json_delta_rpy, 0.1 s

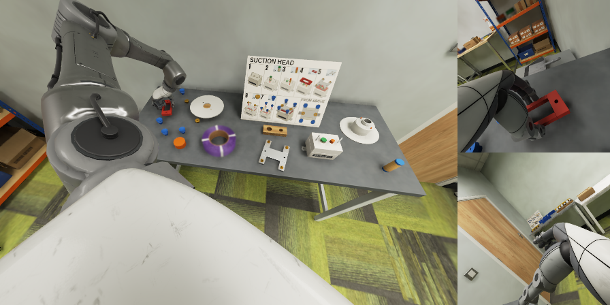R 378 -477 327, 94 30 -17, 31 -95 7, 104, tips 9 -10 133, 25 112 135, 7 113 135, -11 113 131. L 435 747 39, 9 11 -99, 73 -68 0, 47, tips 13 -17 134, 26 -80 135, 7 -80 135, -11 -44 64. Base. Head 38 57. Camera 109 44 613, 43 34 -84, 62 -79 0

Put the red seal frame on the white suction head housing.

{"left": {"position": {"x": 0.7, "y": 0.5, "z": 1.0}, "grip": 0.31, "ring": {"ring_x": 0.0, "ring_y": -0.2, "ring_z": -1.8}}}
